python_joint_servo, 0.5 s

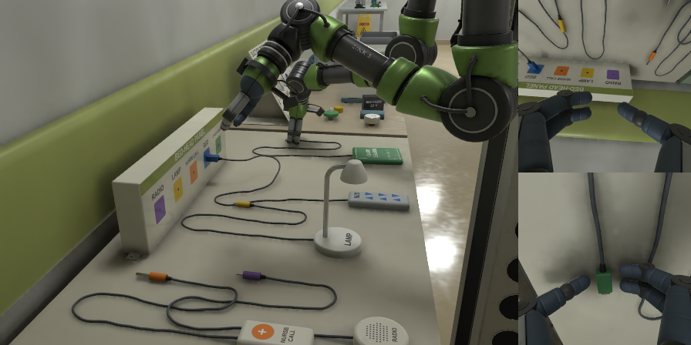R joints 27 -1 81 -34 -58 -107, 433 -446 2, 12 5 -99, -8 100 4, 36, tips 0 -27 129, 12 26 130, -12 26 130. L joints -25 -14 128 -50 -96 -68, 467 171 250, 59 -2 -81, 4 100 0, 32, tips 0 25 130, 12 -24 131, -12 -24 131. Torso joints 806. Base. Camera 205 1013 523, 21 -90 -39, -98 -22 -3
right.servo_j([0.477, -0.020, 1.420, -0.588, -1.011, -1.864])
right.gripper.move(0.036)
right.move_thumb(0.000, -0.027, 0.129)
right.move_index(0.012, 0.026, 0.130)
right.move_middle(-0.012, 0.026, 0.130)
left.servo_j([-0.430, -0.236, 2.230, -0.879, -1.669, -1.184])
left.gripper.move(0.032)
left.move_thumb(0.000, 0.025, 0.130)
left.move_index(0.012, -0.024, 0.131)
left.move_middle(-0.012, -0.024, 0.131)
torso.move(0.806)
base.move(0.000, 0.000, 0.000)

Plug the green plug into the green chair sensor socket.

right.servo_j([0.478, -0.020, 1.417, -0.584, -1.008, -1.864])
right.gripper.move(0.023)
right.move_thumb(0.000, -0.020, 0.130)
right.move_index(0.012, 0.019, 0.131)
right.move_middle(-0.012, 0.018, 0.131)
left.servo_j([-0.429, -0.235, 2.230, -0.879, -1.669, -1.185])
